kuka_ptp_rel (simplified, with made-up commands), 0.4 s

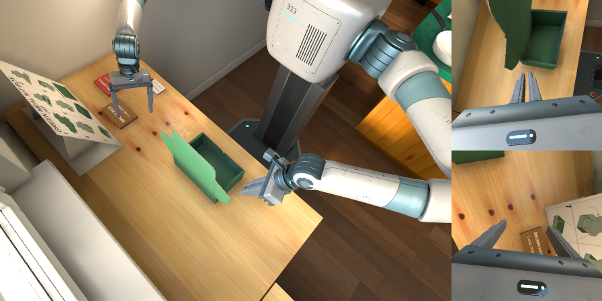R joints 56 65 -69 113 69 -70 -18, 573 -354 104, 25 15 -96, 89 -42 16, 111. L joints 103 54 -121 127 77 -42 3, 531 179 180, 22 -40 -89, -94 -32 -9, 9. Torso joints 775. Base. Camera 832 271 983, -39 -26 -88, -68 73 9

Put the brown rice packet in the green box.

R: PTP_REL {A1 3.27, A2 -2.45, A3 -2.04, A4 -11.59, A5 4.91, A6 -7.07, A7 -22.52}
R: GRIP(116.4)
L: PTP_REL {A1 2.75, A2 -2.50, A3 0.38, A4 -7.57, A5 19.16, A6 -8.59, A7 -26.88}
L: GRIP(0.0)
